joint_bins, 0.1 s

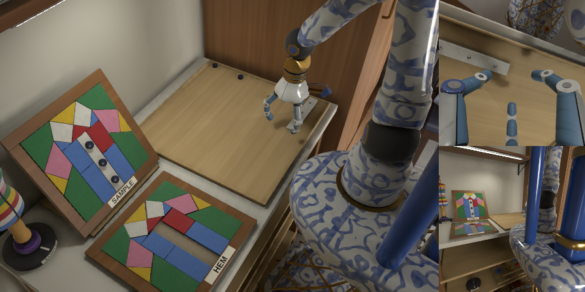R joints 61 14 51 137 -20 34 -83, 353 -71 61, 1 0 -100, 3 100 0, 77, tips 0 -47 147, 40 23 147, -40 23 146. Torso joints 527. Base. Camera -59 680 845, 46 -51 -73, -75 -66 -1

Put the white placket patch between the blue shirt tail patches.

135 131 120 124 129 128 129 139 128 128 128 128 128 128 128 128 128 128 128 128 128
